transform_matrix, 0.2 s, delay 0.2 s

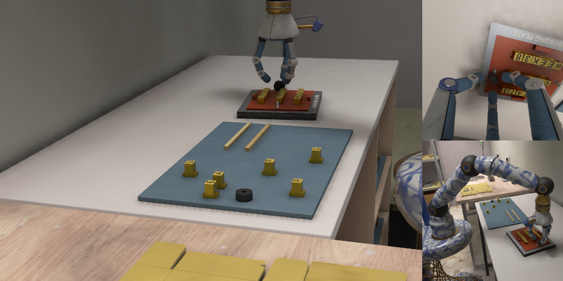R 528 -317 56, 0 0 -100, 19 98 0, 38, tips 0 -27 147, 23 14 147, -23 14 147. Base. Camera 165 1185 395, 32 -90 -31, -94 -33 -3
matrix: -0.982 0.190 0.001 0.528 0.190 0.982 0.003 -0.317 0.000 0.003 -1.000 0.056; gripper: 0.038; thumb: 0.000 -0.027 0.147; index: 0.023 0.014 0.147; middle: -0.023 0.014 0.147
base: 0.000 0.000 0.000

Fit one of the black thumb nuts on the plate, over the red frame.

matrix: -0.982 0.188 0.001 0.529 0.188 0.982 0.003 -0.318 -0.001 0.003 -1.000 0.045; index: 0.024 0.014 0.147
